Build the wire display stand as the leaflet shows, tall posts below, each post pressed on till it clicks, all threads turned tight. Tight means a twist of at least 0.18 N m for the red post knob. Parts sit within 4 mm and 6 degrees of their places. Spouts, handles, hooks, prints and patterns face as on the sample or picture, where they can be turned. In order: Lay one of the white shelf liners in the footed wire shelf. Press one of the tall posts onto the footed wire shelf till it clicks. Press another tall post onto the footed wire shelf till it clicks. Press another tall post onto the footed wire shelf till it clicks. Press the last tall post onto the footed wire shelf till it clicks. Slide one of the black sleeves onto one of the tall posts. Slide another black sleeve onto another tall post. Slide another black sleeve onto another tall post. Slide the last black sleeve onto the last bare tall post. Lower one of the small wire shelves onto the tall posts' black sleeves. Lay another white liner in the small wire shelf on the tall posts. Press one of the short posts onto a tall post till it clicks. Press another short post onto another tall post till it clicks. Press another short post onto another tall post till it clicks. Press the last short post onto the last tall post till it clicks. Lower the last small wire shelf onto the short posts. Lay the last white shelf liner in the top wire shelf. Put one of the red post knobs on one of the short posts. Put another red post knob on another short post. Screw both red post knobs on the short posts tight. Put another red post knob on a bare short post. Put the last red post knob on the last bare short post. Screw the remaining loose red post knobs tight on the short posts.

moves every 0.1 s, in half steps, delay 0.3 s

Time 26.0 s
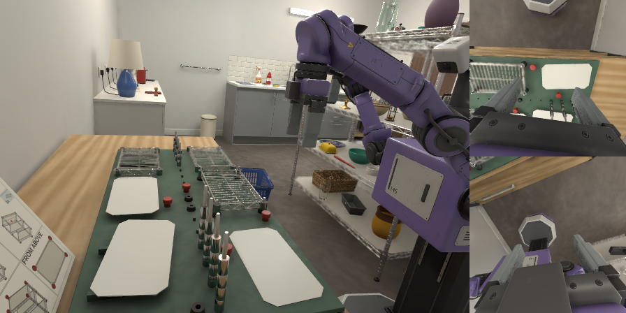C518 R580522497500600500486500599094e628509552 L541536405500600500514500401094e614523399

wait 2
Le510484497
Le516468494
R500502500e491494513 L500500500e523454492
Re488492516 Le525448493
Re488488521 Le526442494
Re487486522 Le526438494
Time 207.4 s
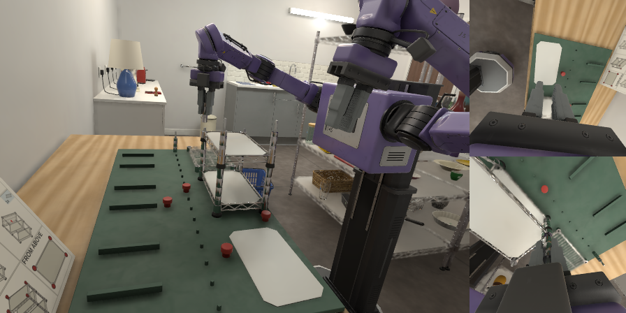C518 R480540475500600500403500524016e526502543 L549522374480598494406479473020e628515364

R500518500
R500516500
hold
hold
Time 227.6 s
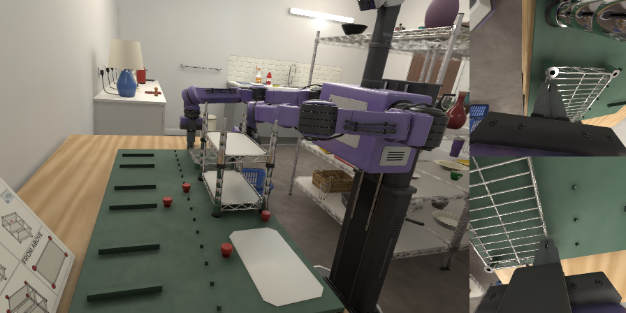C518 R460590543500600499404500472004e531533589 L505589512465593512409469473004e556528429

R500390500 L503388500e506448499
R501380498 L502378497e507444500
R502374497 L503374495e510440500
R503374492 L505374493e512440501
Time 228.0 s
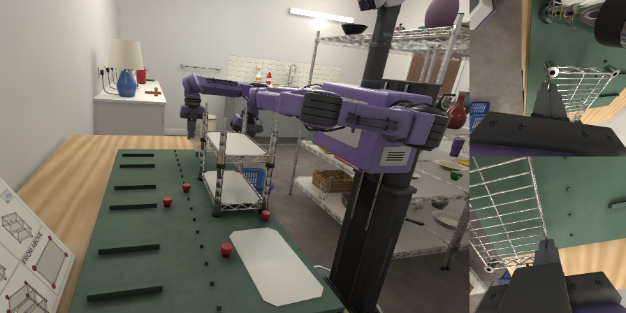C518 R460577543500600499404500472004e531529589 L505576512465593512409469473004e557521428

R502374490 L504374491e514440500
R504374483 L506374485e517442497
R508374479 L508376479e519442494
R509378470 L510378468e521444488
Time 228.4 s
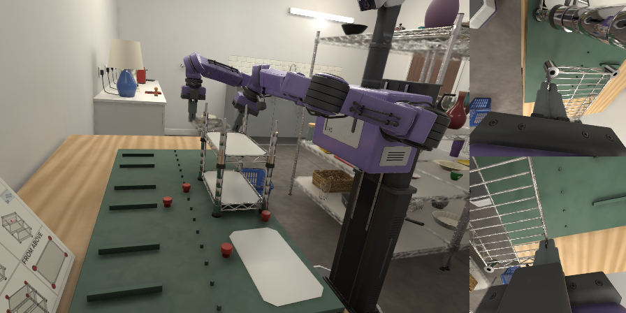C518 R461557542500600499404500472004e530521587 L505556511465593512409469473004e558512428

R513382460 L513380460e524446480
R517388448e503422441 L517386448e525450468
R521396436e509416435 L521394436499500502500e529454459
R524406421e512418428 L524406421e532460444
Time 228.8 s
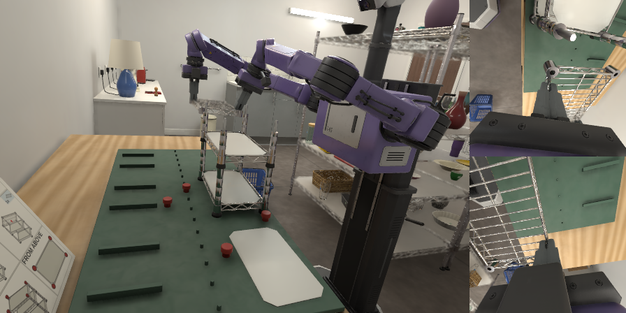C518 R462537538500600499404500472004e529511582 L506536508465593512409469473004e561502427

R528416412 L527418409e534466434
R530430401 L531432400e537474423
R533442394e514448414 L533444394e540484416
R534456389 L534456389e543492411
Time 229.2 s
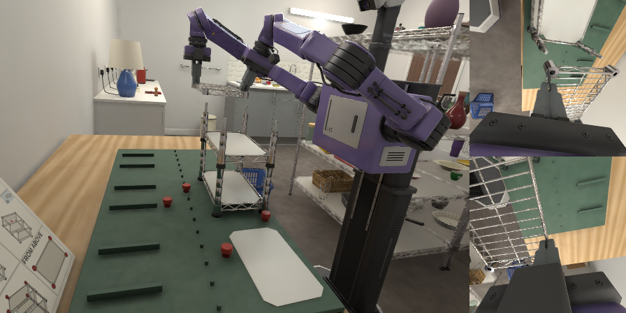C518 R465520528500600499404500472004e530499572 L510519497465593512409469473004e566495421

R535466385 L535466385e547500409
R536478383 L537478382e550508408
R537488382 L535488380
R537500382 L535500380
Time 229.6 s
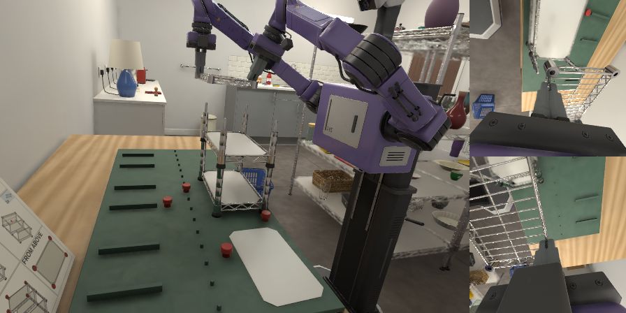C518 R470511511500600500404500472004e532490559 L515510480465593512409469473004e572491408

R537508382 L535508380e561532411
R536518383 L537520382e563540414
R535528388 L535530385e564548420
R530540401 L530540401e558550431
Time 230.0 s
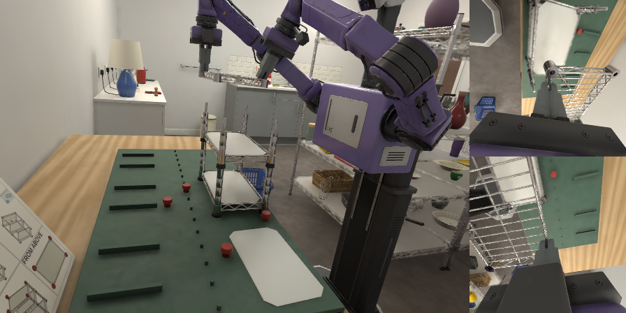C518 R476509491500600500404500472004e534487544 L521508460465593512409469473004e581493393

R525546422 L524548421
R516544450 L516544450
R508536474 L508536474
R504522491 L504522491
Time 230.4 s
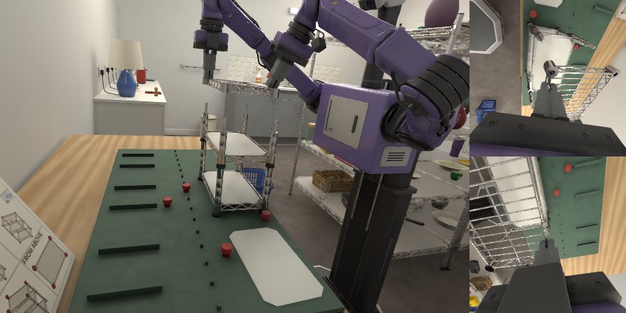C518 R481514473500600500404500472004e536490530 L526513442465593512409469473004e591500380

hold
hold
hold
R502500501
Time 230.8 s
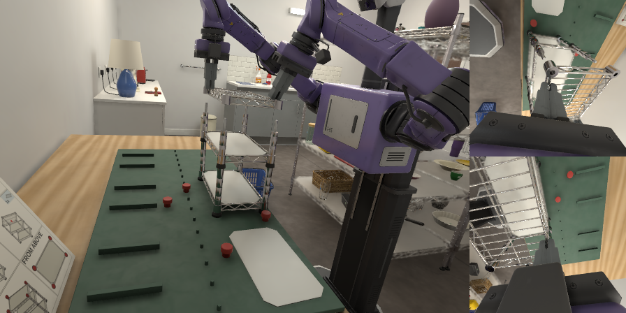C518 R483520468500600500404500472004e536492528 L527519438465593512409469473004e596505374

hold
hold
R502506501501500498500 L502506501500502500500
R502514501 L502514501
R502526501502500497500 L502524501501502498500
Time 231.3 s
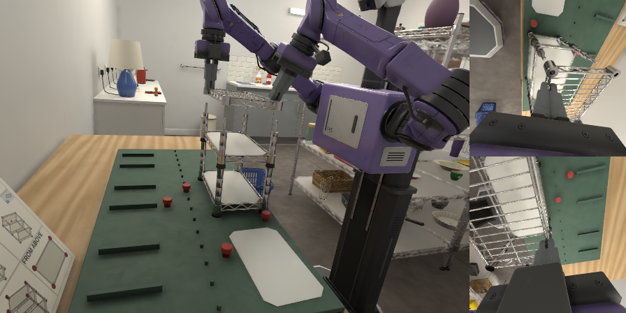C518 R483520468500600500404500472004e536492528 L527519438465593511409469473004e596506374

R502534501502500497500 L500530500502500497500
R502532501 L502528501
R502524501 L502522501
R502518501 L502516501499502502500
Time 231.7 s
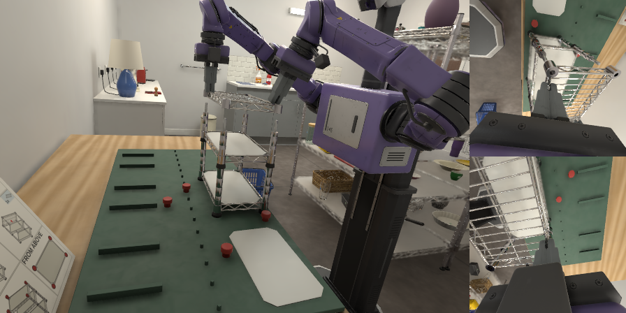C518 R483523468501600500404501472004e535492529 L528522438466593512409470473004e596507374

R500514500 L500514500
R500514500 L500512500
R500512500 L500512500
R500508500
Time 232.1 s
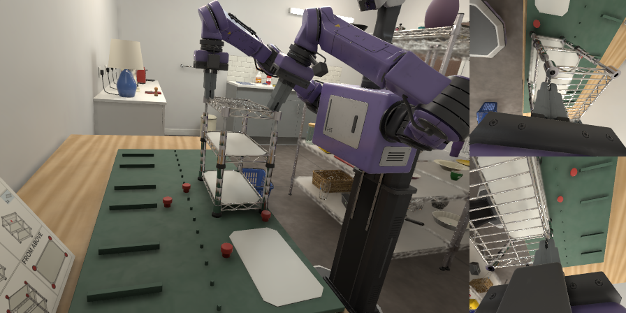C518 R483527468501600501404501472004e534493531 L528526438467593513408471472004e596508373

hold
hold
hold
R500504500 L500504500
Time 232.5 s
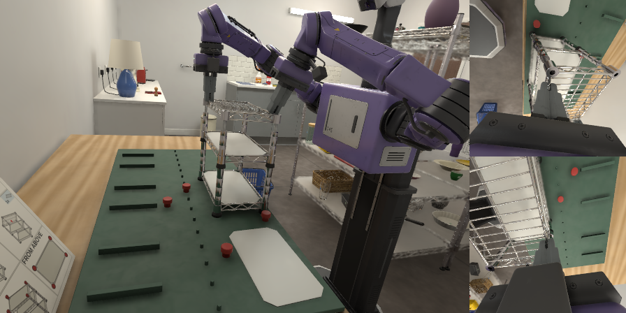C518 R483529468501600501404502472004e533493532 L528528438466593513408471473004e597509373

R500512500 L500510500
R500522500 L500522500e497516498
R500528500e488514511 L500528500
R500528500 L500528500
R500522500 L500522500
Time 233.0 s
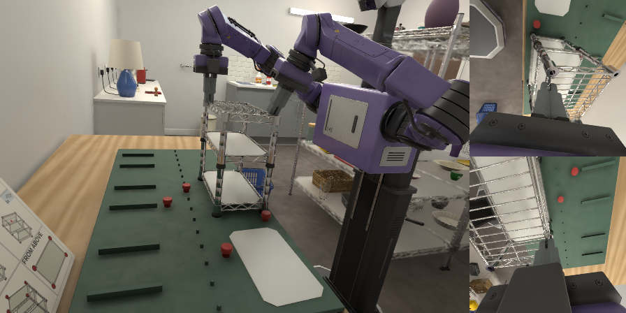C518 R483530468501600501404502472004e533494532 L528529438466593513408471473004e597510372

R500514500
L502508501
hold
hold
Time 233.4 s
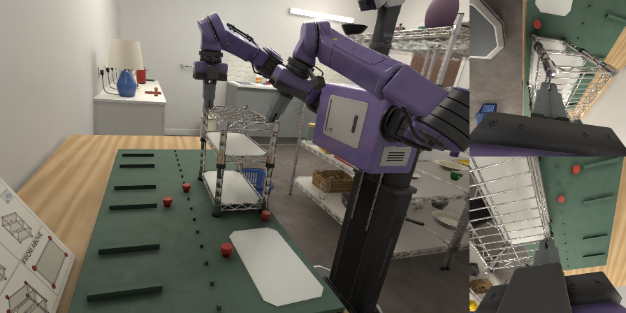C518 R483534468501600502404502472004e531496534 L527533438466593513408471472004e597513372

hold
R500500500500500500500 L500498500500500500500
hold
hold
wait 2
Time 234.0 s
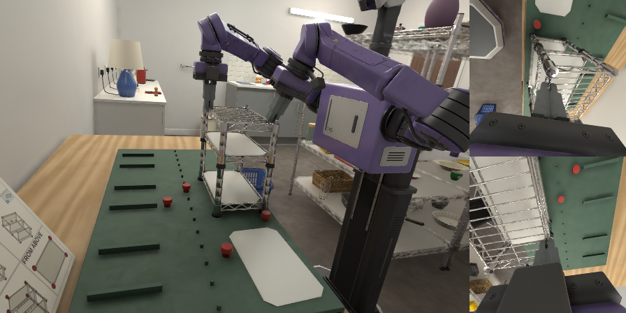C518 R483534468501600501404501472004e531496534 L528533438466593513409470472004e597513371

hold
hold
hold
R500500500500500500517 L500500500500500500516
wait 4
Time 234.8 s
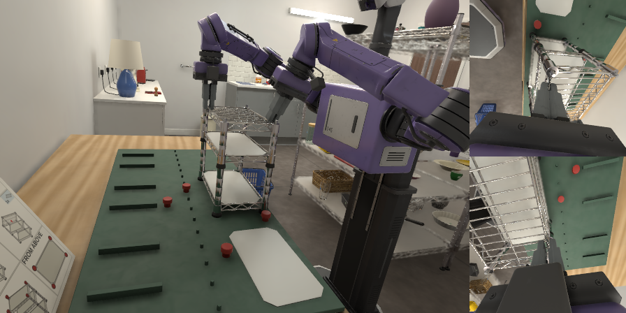C518 R483534468501600501404501472020e531496534 L527533438466593513409471472004e597513371

hold
R500498500 L502498501
R502488501498500499500 L504486501498502499500
R502472501 L508470499
R502446501 L512448496
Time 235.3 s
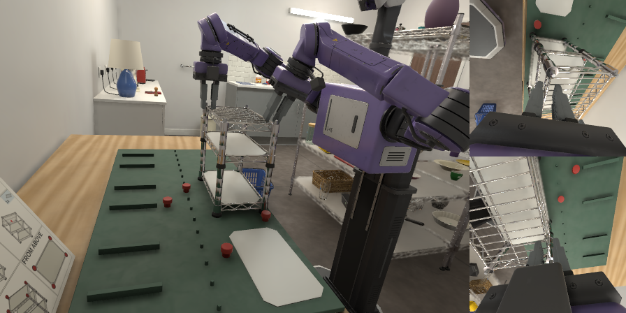C518 R483534468501600501404501472021e531496534 L527533438466593513409471472020e597513371

R502426501 L514434498
R500428500 L512432496
R500442500 L510444497e499476509
R500468500 L506464499
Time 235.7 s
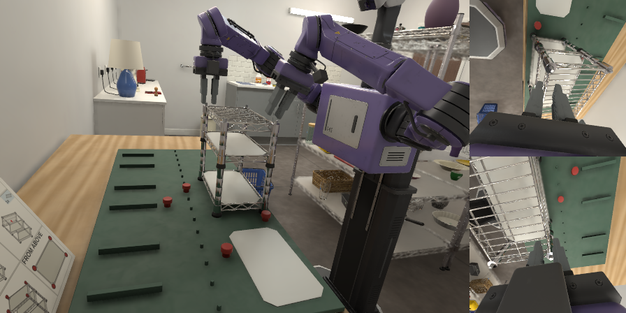C518 R483529468502600501404502472021e532494533 L529528437467593512408471473020e597511372

R500484500501498498500
hold
R500498500 L500498500
hold
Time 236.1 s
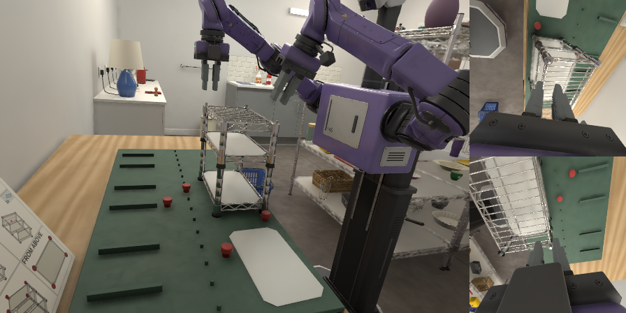C518 R483520468502600501404502472021e536492527 L530519437467593512408471473020e597506373

hold
hold
B495500500
B482500500
B466500497
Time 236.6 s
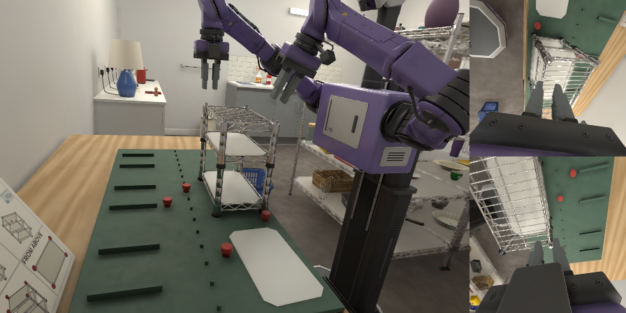C518 R483520468502600501404502471021e537493525 L530519437467593512408471473020e597506373

B456501492
B456501490
B464501492
B480501493
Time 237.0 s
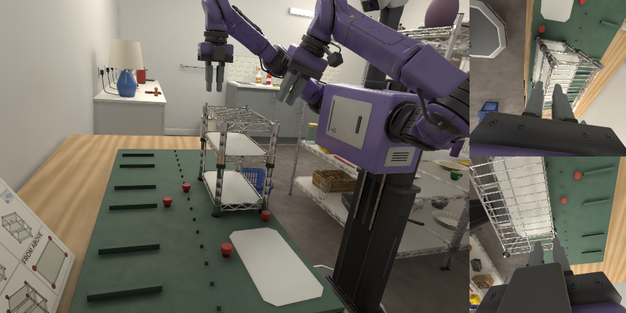C518 R489521467503600502405503470021e543493525 L536520437467594512408472471020e606506375

hold
hold
hold
hold
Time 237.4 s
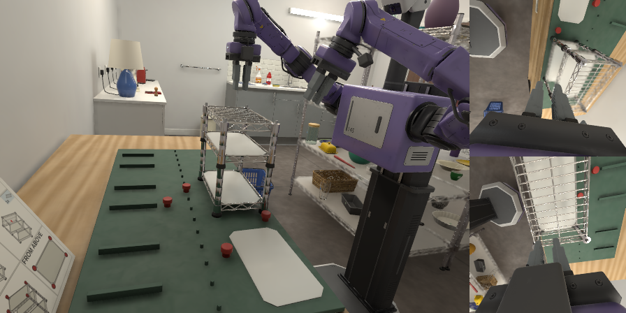C518 R506519475501600501404502471021e558493531 L554518444466593512409470473020e619506380

hold
hold
hold
hold
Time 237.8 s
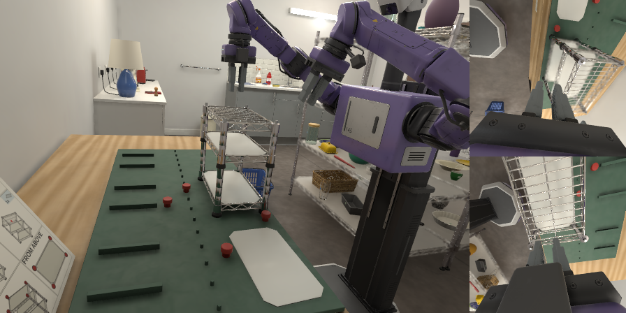C518 R504520476502600501404503472021e558493532 L551519444467594512408471473020e618506380

hold
hold
R505496513 L498506489 B500500500
R507494532 L490516473500500497500
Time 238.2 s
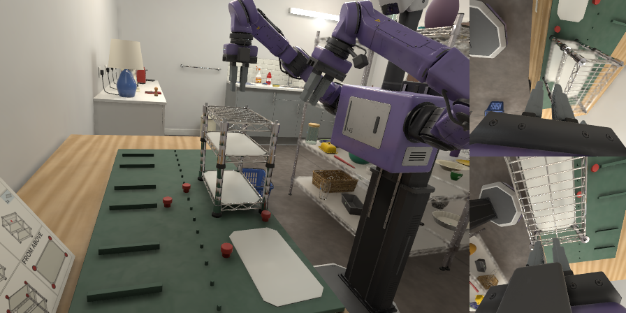C518 R504520475502600501404503471021e558493532 L551519443467594512408471473020e619506380

R513492565 L481538447499498494500
R522494597 L475560428499498492500
R531498622 L472580412495498489500
R535502635e499484665 L469592405495496487500e518554478
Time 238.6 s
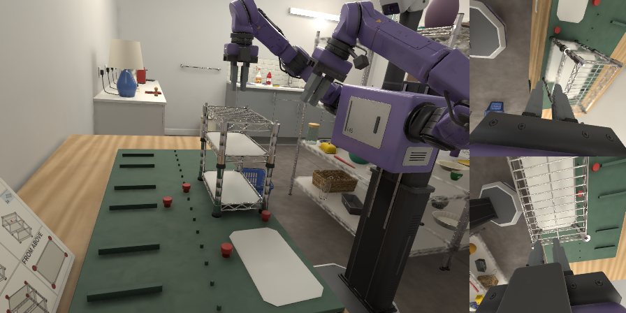C518 R505519477502600501404502471021e557492535 L551520442467594512408471473020e619506380

R536506640 L467598401495496487500e514552483
R535508642 L468600399496496485500e512550486
R536508640 L468600399494496484500e507548490
R536508640 L470602400494496484500
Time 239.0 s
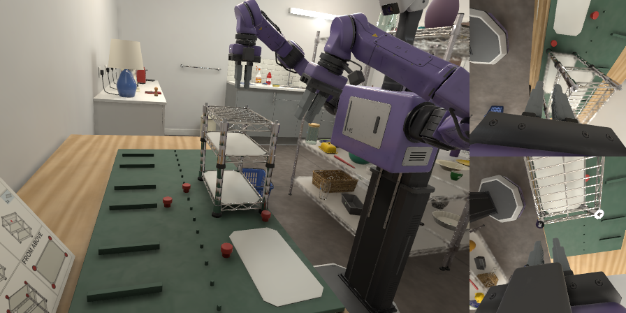C518 R508519494502600501404502471021e555486559 L546531429472595511407476472020e622513376

R536508640 L471602402493496483500
R533510641 L470604403493496483500
R533510638 L469604405493496485500
R531510630e550540596 L469606405493496485500
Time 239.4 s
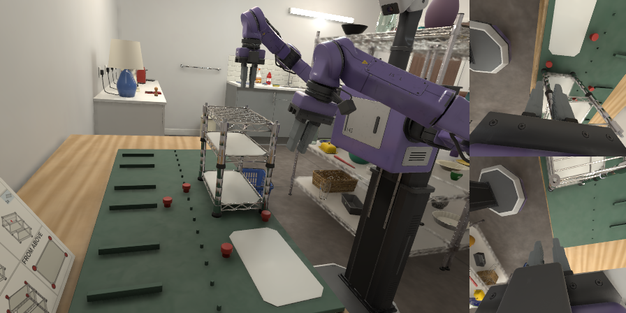C518 R514520517501600501404502471021e559488583 L541548412481598508406484471020e623521374

R527506604 L471608406493496485500
R519504574 L471608409493496485500e470542515
R509502543 L471608413494496488500
L474604423494496491500
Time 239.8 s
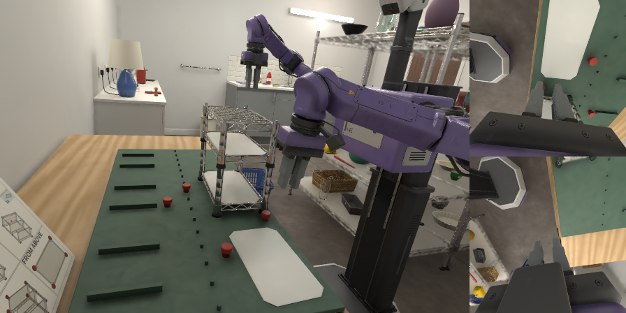C518 R519522539502600500404502471021e567493602 L536565397490599504405492469020e622527375

L480588442495496494500
L488566462496498495500
L494538481
R502500501
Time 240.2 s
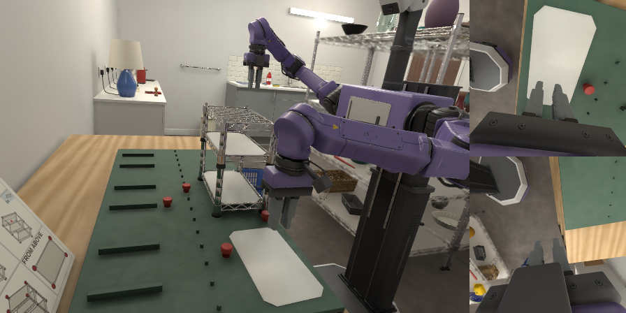C518 R522522549502600501404502471021e571496609 L532582382498600501406499467020e616533377

hold
hold
hold
L499510502
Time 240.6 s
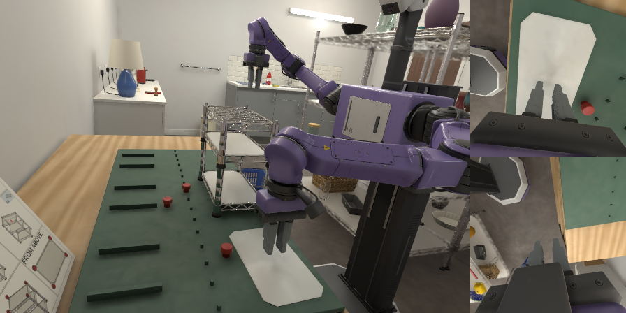C518 R522522549502600501404503471021e571496609 L530591377501600500406500466020e614535379

L496522502
L496530502502500501500
L496528502
L499524502
L502516501e504516501
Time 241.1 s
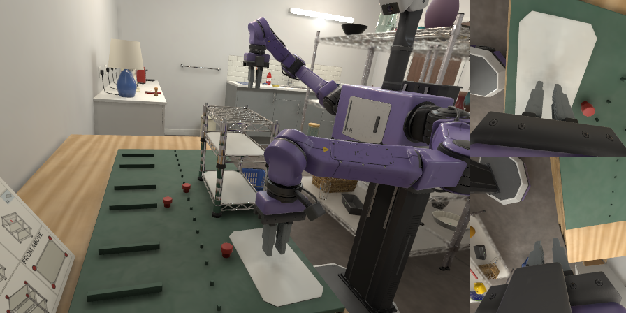C518 R522522549502600501404503471021e571496609 L530592378500600500406500466020e614536379

L506510502e507510497
L512504504e515506493
L524502507
L533502509
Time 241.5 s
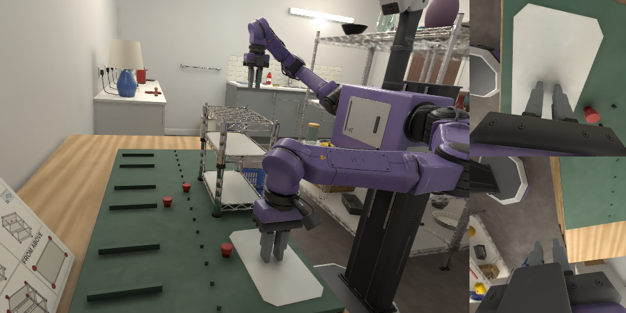C518 R522522549502600501404503471021e571496609 L530597378500600501406500466020e614538379

L539502510
L541502512500500500500
L535502510
L529500508
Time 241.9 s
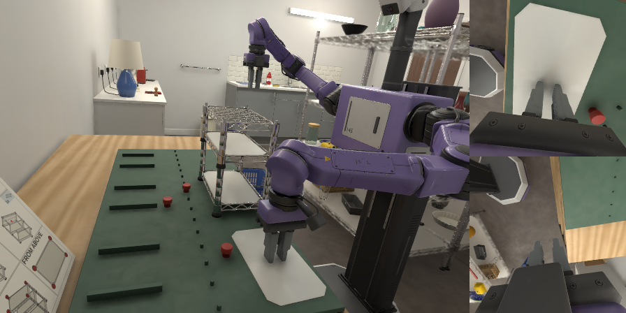C518 R522522549502600501404503471021e571496609 L532597379500600500406500466020e617538378

L518490505
L510478502499500502500
L510464502496500509500
L518456505493500520500
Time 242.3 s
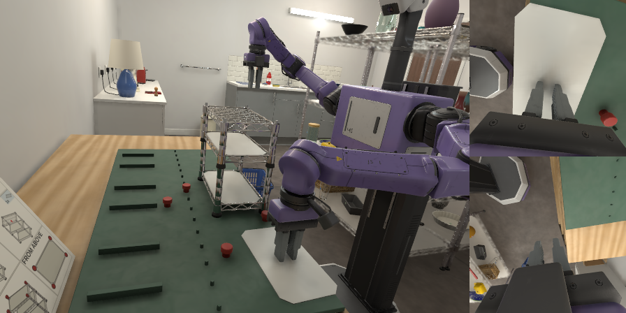C518 R522522549502600501404503471021e571496609 L538597380499600500406499466020e622537375

L527458510491500530500
L535462513488500538493
L540472513486500541500
L540480513486500541500
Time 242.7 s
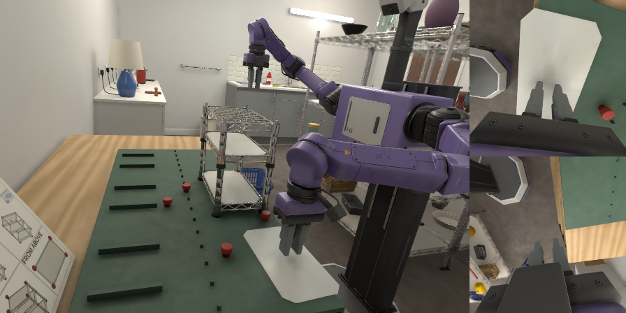C518 R521522549502600501404503471021e571496609 L540592381495600498406495466020e627535373

L538490515486500541500
L538500515486500541500
L538508515486500541500
L538514515486500541500
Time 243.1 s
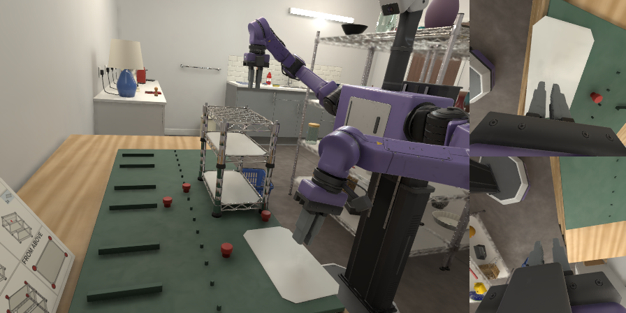C518 R522522549502600501404503471021e571496609 L546587383473596490410471468013e643533370

L538522515487502542500
L536530515487502540500
L528532512489502534500
L518530510492502526500
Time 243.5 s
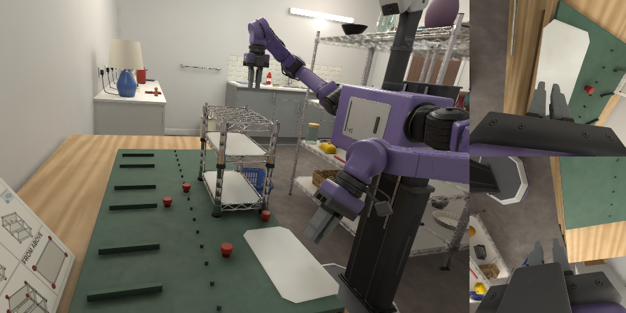C518 R522522549502600501404503471021e571496609 L552588385452586482419449471013e658531370

L508520506496502517500
L505512503
hold
hold
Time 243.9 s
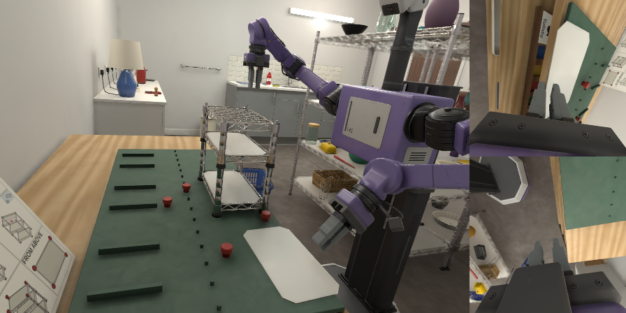C518 R522522549502600501404503471021e571496609 L557593387436573477431432475013e668529371

hold
hold
L491506496498498499500
L484510491
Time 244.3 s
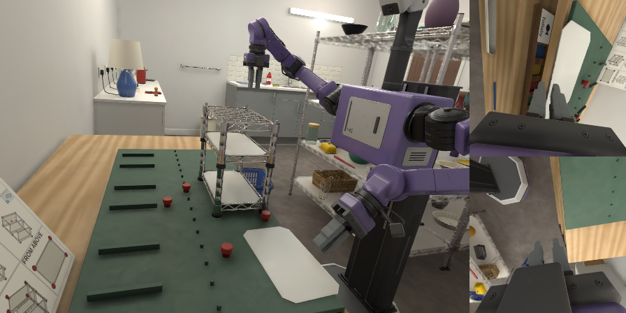C518 R522522549502600501404503471021e571496609 L558594387433570477434429476013e669529372

L480512491
L477512491500498500500
L479510492
L479508492
L480508493
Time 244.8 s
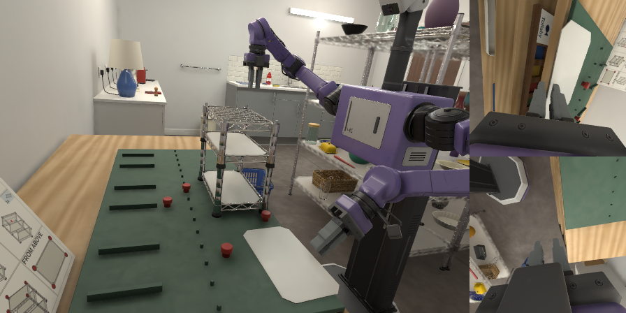C518 R522522549502600501404502471021e571496609 L556596386433571476433429476013e667530371

L482508495
L488506496
hold
hold
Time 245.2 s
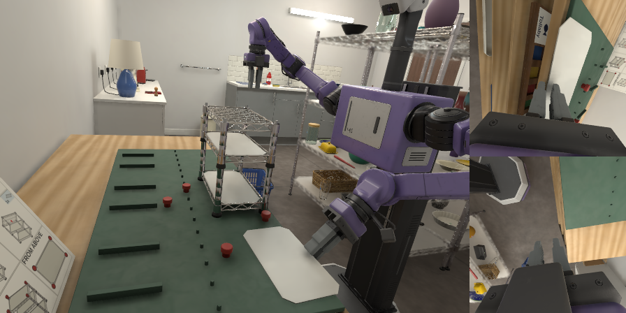C518 R522522549502600501404502471021e571496609 L553597385434571476434429476013e663531370

hold
L500498500500500500487
hold
hold
L500500500
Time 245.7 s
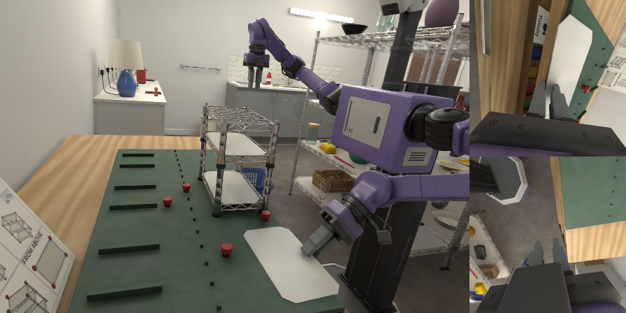C518 R522522549502600501404503471021e571496609 L551598385434571476434429476013e662532370

hold
hold
hold
hold
hold
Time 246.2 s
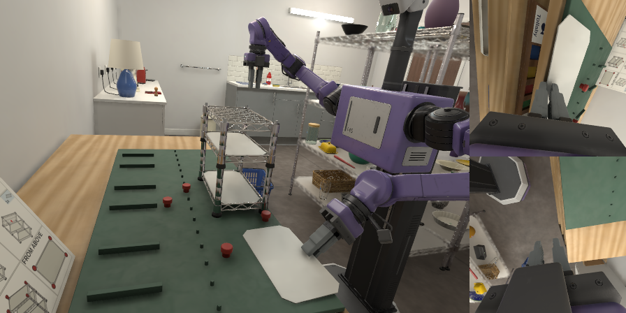C518 R522522549502600501404502471021e571496609 L551597384433569475435428476009e662532370

L497498498
L492488497
L485468494
L479450492
L473436490
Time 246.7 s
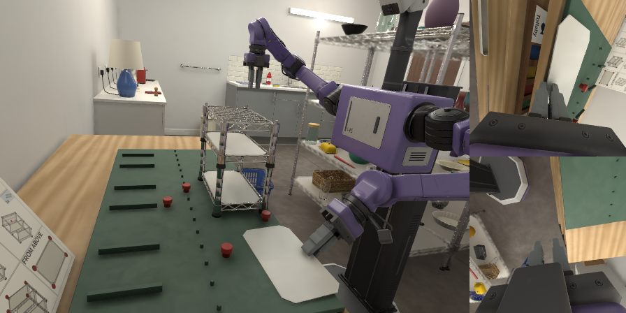C518 R522522549502600501404502471021e571496609 L551597384432569475435428476009e662532370

L469428488
L469426488
L471428489
L477434491
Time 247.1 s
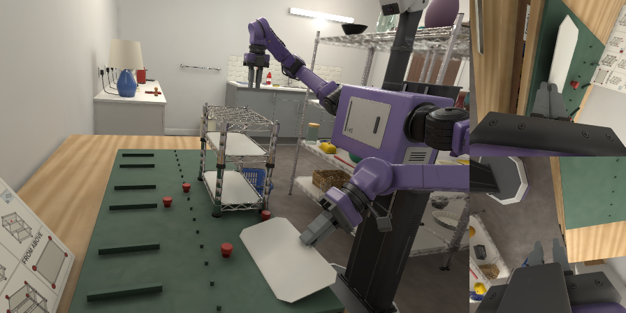C518 R522522549502600501404502471021e571496609 L547588383433570475435428476005e662531370

L485438494
L492430497
L496414499
L499398502
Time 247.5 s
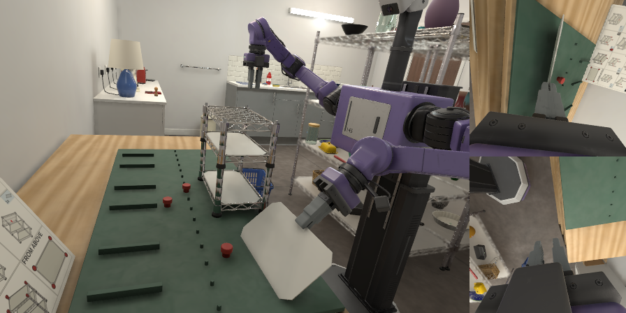C518 R522522549502600501404503471021e571496609 L543577382433570475434429476001e659530370

L499386502500502500500
Re500498500 L498380503e484492498
L498378506
L496380509
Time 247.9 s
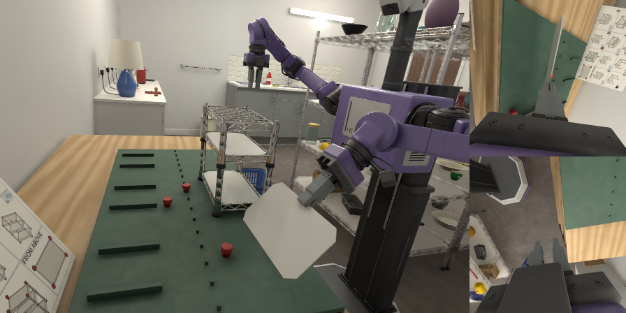C518 R522522549502600501404503471021e571496609 L542562381434571476434429476001e659529370

L494378513500502500500
L492378519
L489380526
L485382536499502502500
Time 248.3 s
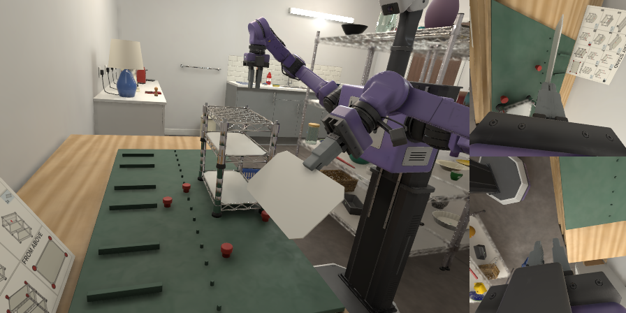C518 R522522549502600501404503471021e571496609 L542543382434571476433429476001e655527369

L481388545e417472510
L477394557
L472402568500502500500
L466414579
